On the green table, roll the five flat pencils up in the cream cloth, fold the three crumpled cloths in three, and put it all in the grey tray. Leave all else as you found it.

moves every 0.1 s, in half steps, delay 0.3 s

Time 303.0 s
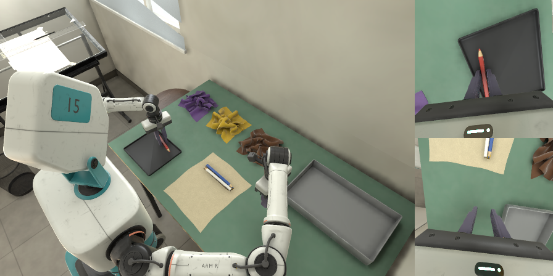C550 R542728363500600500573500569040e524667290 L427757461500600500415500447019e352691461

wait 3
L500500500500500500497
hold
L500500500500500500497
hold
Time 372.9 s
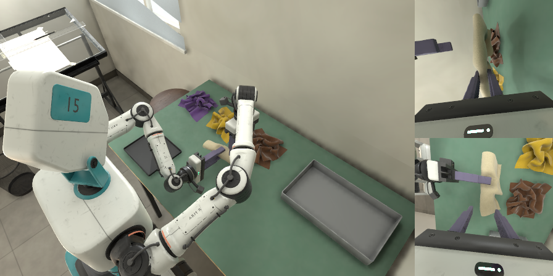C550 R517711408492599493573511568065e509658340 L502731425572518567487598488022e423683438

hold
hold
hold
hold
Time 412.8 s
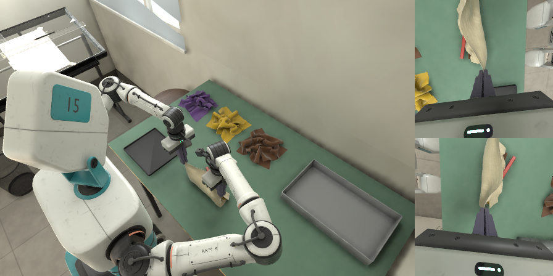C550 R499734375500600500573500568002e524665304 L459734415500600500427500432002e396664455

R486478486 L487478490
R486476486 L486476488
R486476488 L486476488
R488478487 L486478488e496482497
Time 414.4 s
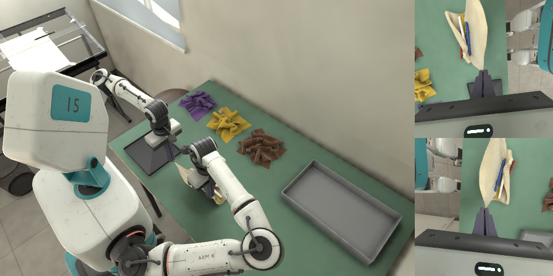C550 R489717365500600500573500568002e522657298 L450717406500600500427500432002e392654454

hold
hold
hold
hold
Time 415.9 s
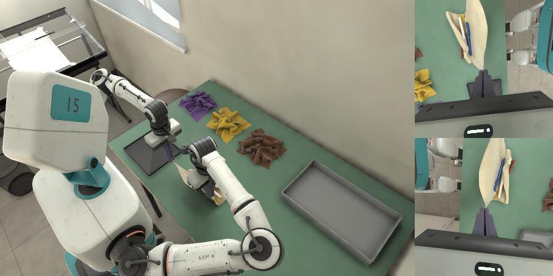C550 R489717364500600500573500568002e522657298 L449717406500600500427500432002e392654454

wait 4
R493506495 L500502502
R486514488498500502500 L502504502500500500507
R479524478497500504500 L504506503
R475532473497500504500e502506486 L506508503500500500512
R472536471497500504500 L506510503
R470538471497500504500 L509512505500500500507
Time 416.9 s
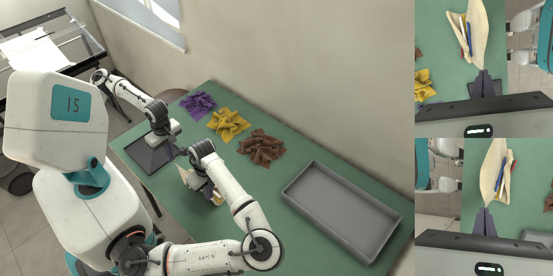C550 R487718363500600499573501569002e523658297 L450717406500600500427500432002e392654454

R473544473495500505500 L511514507
R477548475495500505500 L511514507500500500508
R477554475497500506500 L509514509
R477558477497500506500 L509514507500500500507
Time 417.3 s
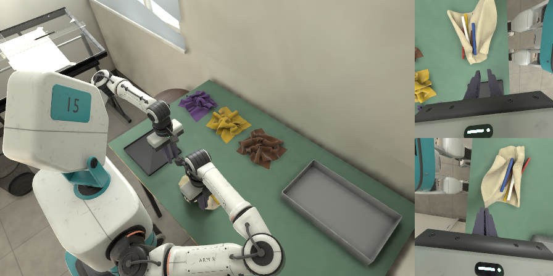C550 R481726357497600497573505568002e523660295 L451719407500600500427500432021e393656454

R482558480497500504500 L511514507
R484558484497500504500 L509512507502500500505
R486558486 L507510505
R488556487498500502500e502524504 L506510503
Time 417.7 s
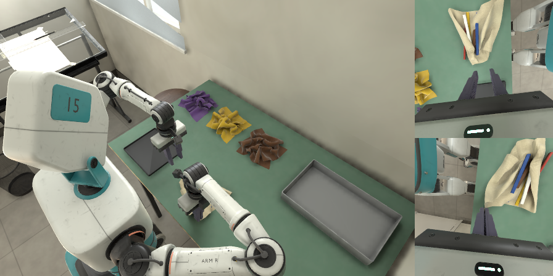C550 R476738351493600493572510568002e524667294 L453723409500600499427500432036e394658455

R491548491498500502500e501520506 L506508503
R495536495e500516504
R498518498
L500500500
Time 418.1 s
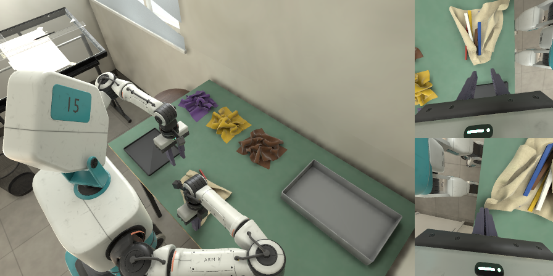C550 R473751348490599491572513568002e525673295 L455725410500600500427500432041e395659455

R500500500
hold
R500500500500500500510
R500500498500500500508
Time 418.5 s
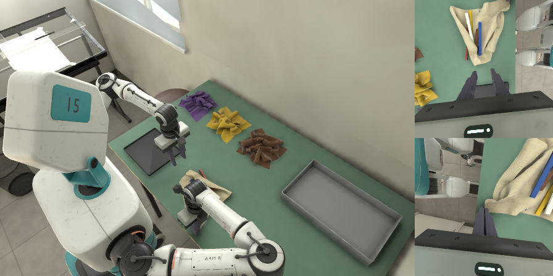C550 R472756347490599491572514568002e525675296 L456726410500600500427500432041e395659454

R498498498500500500520
R498498498
R498496496500500500526
R495490493
R493486491
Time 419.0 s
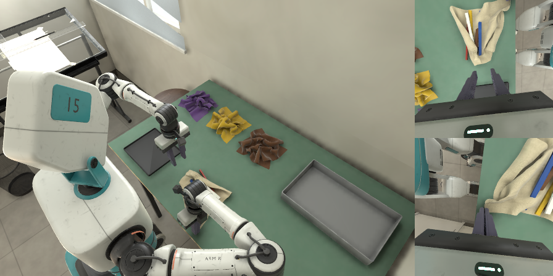C550 R472756347490599491572514568010e525675296 L456726410500600500427500432041e395659455

R493480491
R495472495
R507460505
R518454516500500498503
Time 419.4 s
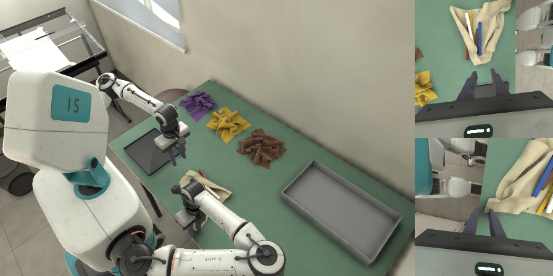C550 R471754345490599491572514568028e525674295 L456726410500600500427500432041e395659455

R528456529502500496500
R535462538503500496500
R542478545503500496500 L504504502
R546496551503500496495e500494518 L508508503500502500500
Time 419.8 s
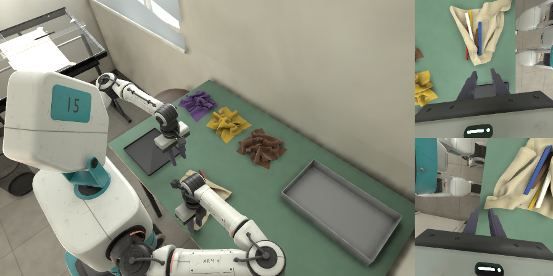C550 R473745347491599491572513568028e525670294 L456726410500600500427500432041e395659455

R553504560505500495500e499496524 L513516505500506500500
R559504570505500495485e499498528 L517522506500506500497
R561504571505500495500 L523526509500508500500
R561504571505500493494 L526530513500508500494
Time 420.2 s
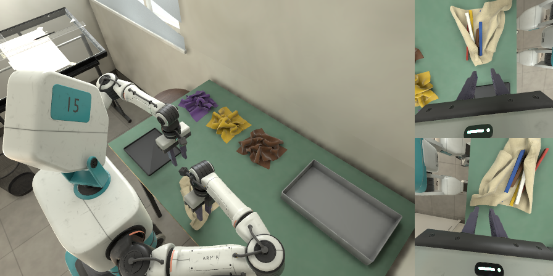C550 R483741358494600494573508568031e525668297 L457727411500600500426500433041e396660454

R556504568505500493500 L530534513500510500500
R548506561505500495500 L532538512500510498492e516516496
R538508546 L532536512500510498500
R526510533504500498497 L530536513500510500500
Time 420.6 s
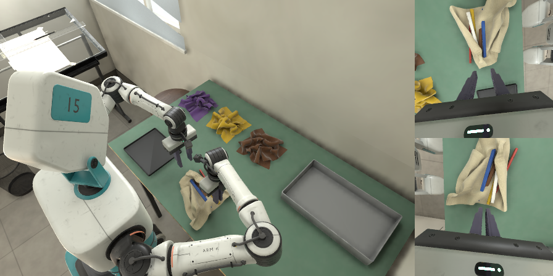C550 R495742372497600497573504568010e524668304 L461732413499600500423500436041e399663454

R515516520 L529534511500510500500
R507524511502500498495 L527532511500510498496
R505532507 L525528511500508498500
R505538505 L521524508500506498500
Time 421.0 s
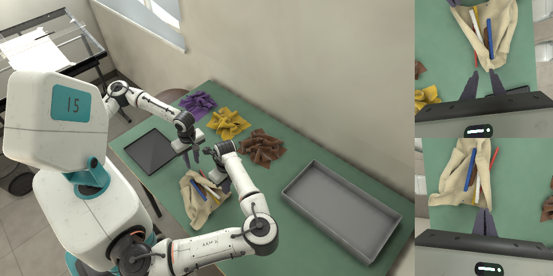C550 R504744383499600500573501568003e524669311 L469741416499600500417499444033e403667452

R502534504 L515516506502506500500
R500522502 L508510503
R500512502
hold
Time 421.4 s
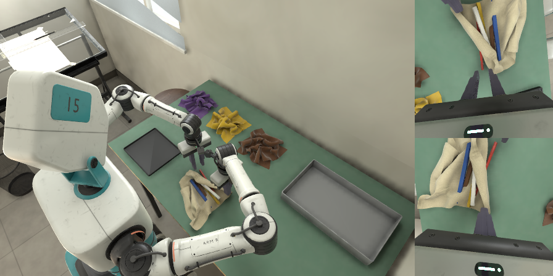C550 R505751385500600500573500568000e524673313 L474747418500600500414500449029e407672451

hold
L500500502
hold
R500502500 L502506500
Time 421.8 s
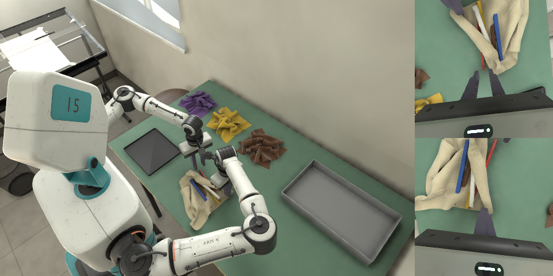C550 R505753385500600500573500568000e524674313 L475748418500600500414500450029e408672450

R498506500 L502512500500500500496
R496512500 L502520500
R494514501 L502526500500500498494
R492514501 L502528498
R492516501 L502528500
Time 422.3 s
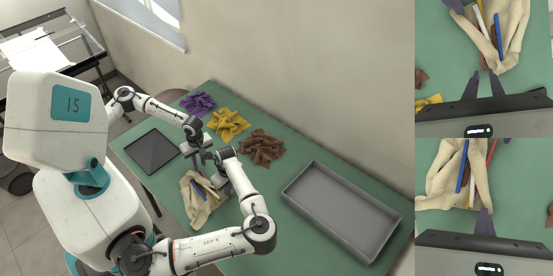C550 R505754385500600500573500568000e524675313 L475750418500600500414500450029e408673450

R494518499 L504522500e504504498
R498510502 L502516500
L500506500
hold
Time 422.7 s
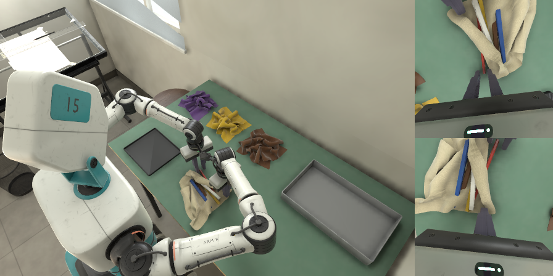C550 R503757385500600500573500568000e523676314 L476755418500600500414501450023e408676450

hold
L500500500500500500495
hold
hold
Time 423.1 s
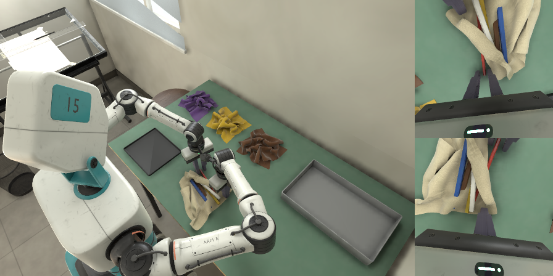C550 R503758385500600500573500568000e523677314 L476757418500600500414501450023e409676450

hold
L500500500500500500495
hold
L500500500500500500497
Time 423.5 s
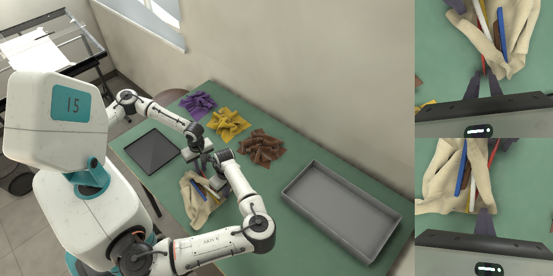C550 R503758385500600500573500568000e523677314 L476757418501600500414501450017e409676450

hold
L500500500500500500497
hold
hold
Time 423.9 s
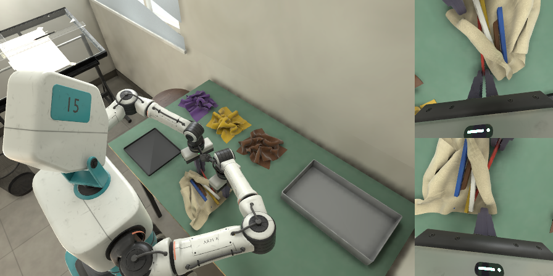C550 R503758385500600500573500568000e523677314 L476757418501600500414501450009e409676450

hold
L498500502
L497500506
L495500511
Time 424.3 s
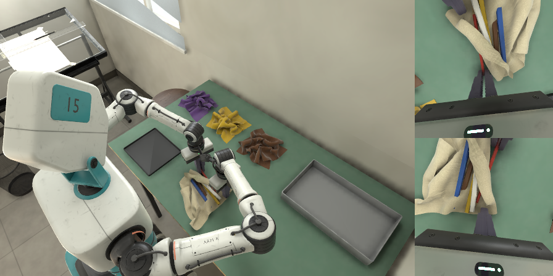C550 R503758385500600500573500568000e523677314 L476757418501600500414501450007e409676450

L492500515
L490500517
L488500522
L487500524
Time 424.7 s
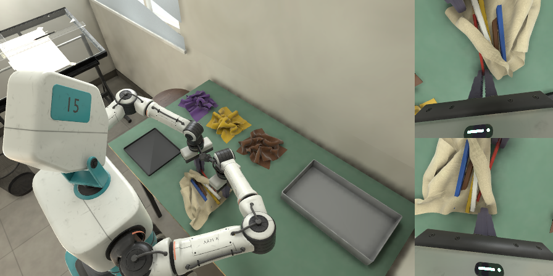C550 R503758385500600500573500568000e523677314 L475757419501600500414501450007e408676451

L485500524
L485500526
L487500524
L487500524
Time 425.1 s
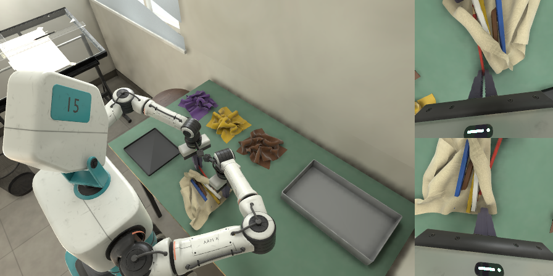C550 R503758385500600500573500568000e523677314 L472757424501600500414501450007e404676453

L486500522
L488500520
L492500517
L495500513
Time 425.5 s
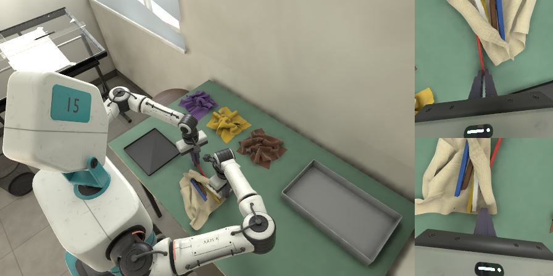C550 R503758385500600500573500568000e523677314 L469757429501600500414501450007e400677455

L497500506
hold
hold
hold
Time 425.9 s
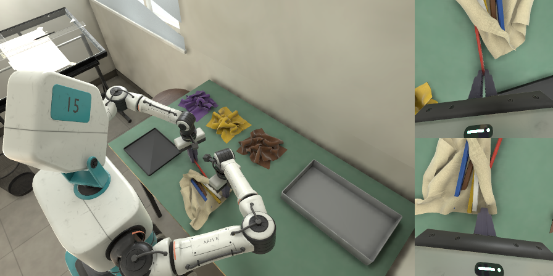C550 R503758385500600500573500568000e523677314 L467757433501600500414501450007e397677456

hold
hold
L497500506
L493500513
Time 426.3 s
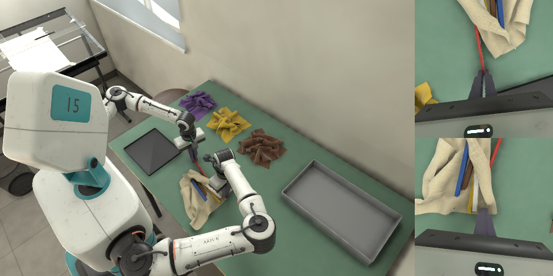C550 R503758385500600500573500568000e523677314 L467757433501600500414501450007e397677457

L486500522e487496506
L483500528e477494509
L480500533e477498509
L478498537e473496509
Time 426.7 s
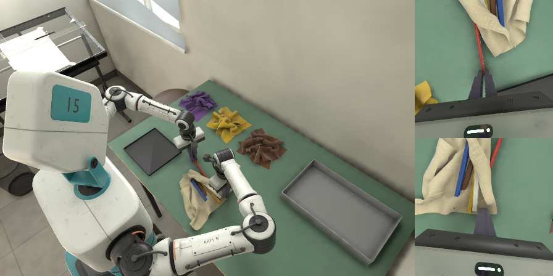C550 R503758385500600500573500568000e523677314 L466757434501600500414501450007e396677457

L477498541
L477498541
L477496543498498502500
L479492547500496502500
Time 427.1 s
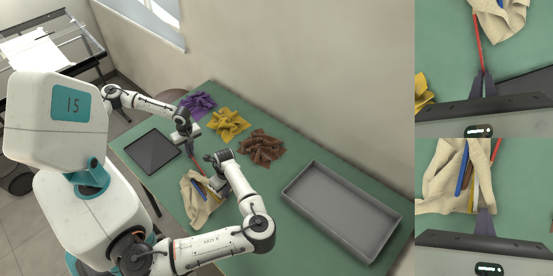C550 R503758385500600500573500568000e523677314 L463757440500600500414501450007e390676459

L480488551500492500500
L478486553500490500500
L480488553500490500500
R500502500 L482492551502488500500
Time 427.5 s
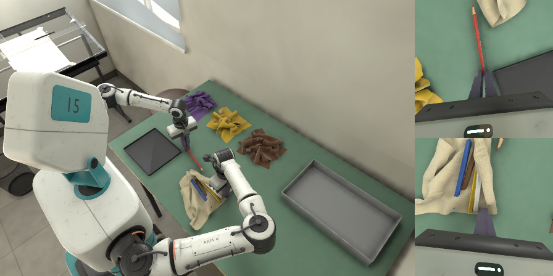C550 R503758385500600500573500568000e523677314 L457756451500600500414500448007e384676461

L484496548502488500500e482492502
L485500546500488500500
L487502544500488500500
L487504542500490502500
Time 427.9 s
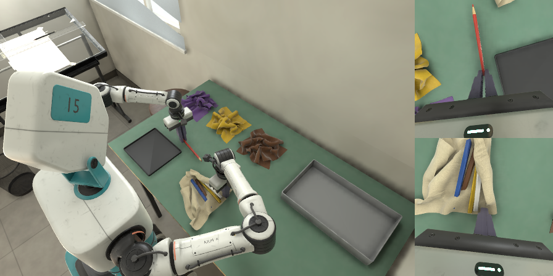C550 R503758385500600500573500568000e523677314 L452753463500600500419500441007e378675462

L490504535500492500500
L495506525500494500500
L496512517502496500500
L497514508502496500500
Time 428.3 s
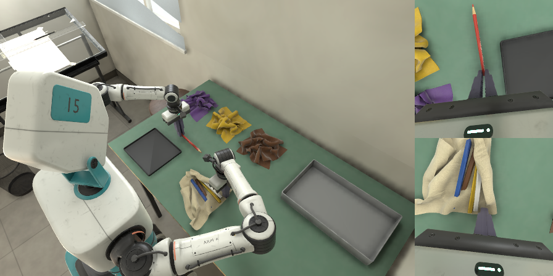C550 R503758385500600500573500568000e523677314 L449754472500600500424500435007e376675462

L498514504
L500512504
L500508502
hold
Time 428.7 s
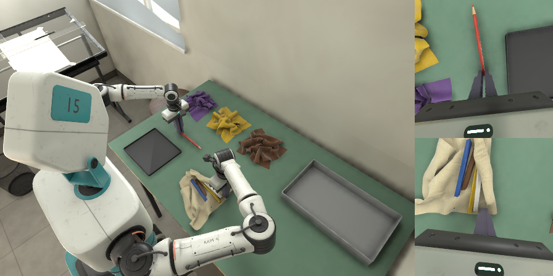C550 R503758385500600500573500568000e523677314 L448756476500600500427500432007e375676462

hold
L500500500498500500513
hold
L500500500500500500500
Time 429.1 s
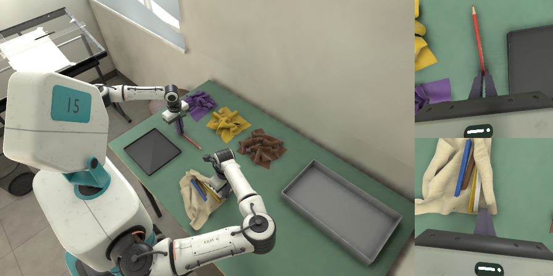C550 R503758385500600500573500568000e523677314 L448757477500600500427500431007e375677462

hold
L500500500
hold
hold
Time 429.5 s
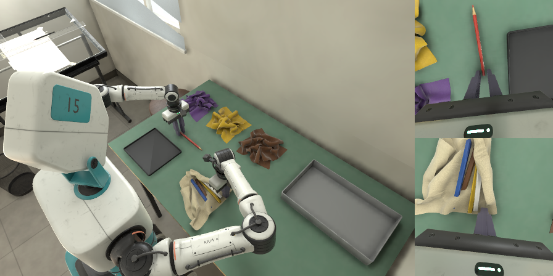C550 R503758385500600500573500568000e523677314 L448757477500600500427500431020e375677462

L500492498
L502482498
L502472498
L503468496
L503468494
L503472492500500500503
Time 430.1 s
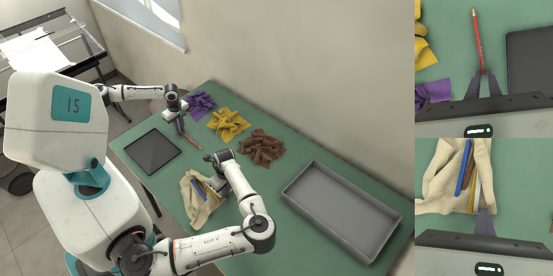C550 R503758385500600500573500568000e523677314 L448756477500600500427500431020e375677462

L504478483e504486500
L505486475500500500507e506486499
L509490461
L512490446500500500516
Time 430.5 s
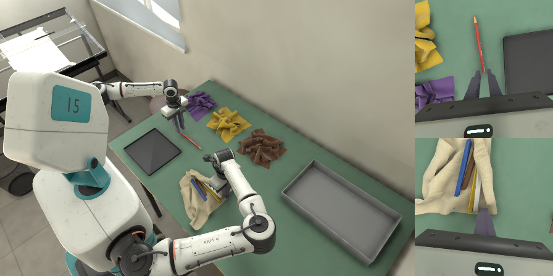C550 R503758385500600500573500568000e523677314 L449749475500600500427500431020e375674462

L514488434
L517488423498500500509
L520490415
L520492411500500500510e533484492
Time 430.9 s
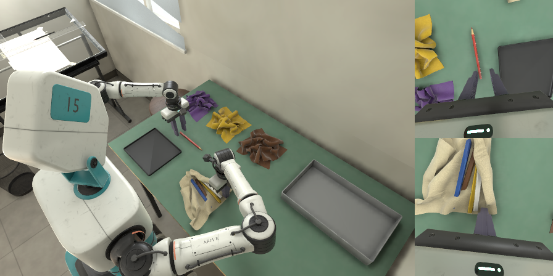C550 R503758385500600500573500568000e523676314 L451746467500600501427501431036e376672462

L519492409
L521492407498500500509
L519494409
L520494411498500500508
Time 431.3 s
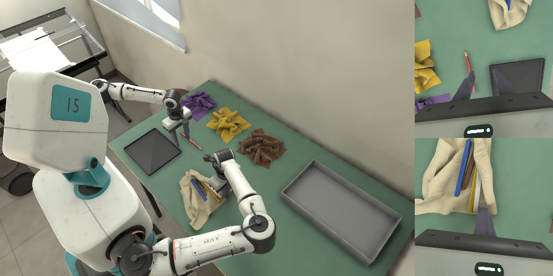C550 R503758385500600500573500568000e523677314 L455743448500600501427501431055e381669461

L518494417
L515496424500502500506e546488480
L512496434
L512496446498500500500
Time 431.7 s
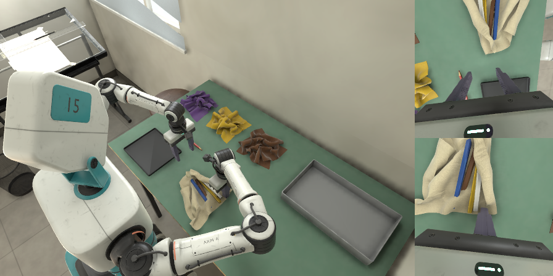C550 R503758385500600500573500568000e523677314 L459742428500600500427500431072e390668458

L508498465
L506500479
L503500490
L502500496500500500503
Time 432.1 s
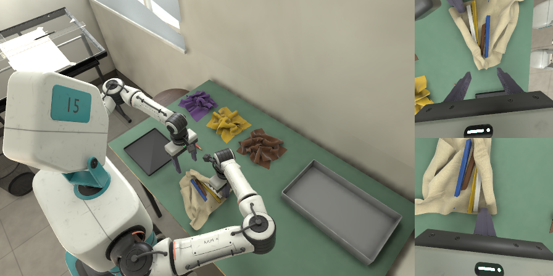C550 R503758385500600500573500568000e523677314 L462741413500600500427500432078e400666454

hold
hold
hold
hold
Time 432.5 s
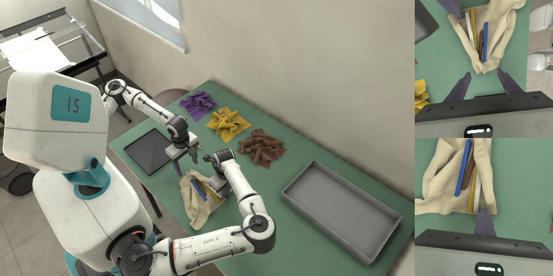C550 R503758385500600500573500568000e523677314 L463741410500600500427500431078e402666453

hold
R498494500 L498498502
R498484500500500500510 L498494502500500500494
R500474500500500500508 L496490502
R500474498500500500516e500482498 L492486503500500500489
